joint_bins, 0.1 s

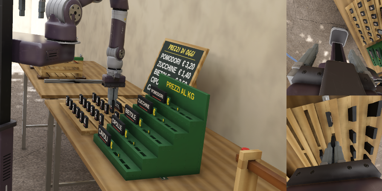R joints 13 56 14 112 2 -2 -60, 375 -261 108, 1 0 -100, -70 71 -1, 9. L joints -9 -8 12 123 0 54 9, 318 146 454, 0 0 -100, 0 -100 0, 94. Torso joints 872. Base. Camera -1201 -1001 545, 91 34 -22, 37 -92 9

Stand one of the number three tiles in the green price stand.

134 113 128 137 117 134 133 0 128 128 128 128 128 128 128 255 128 128 128 128
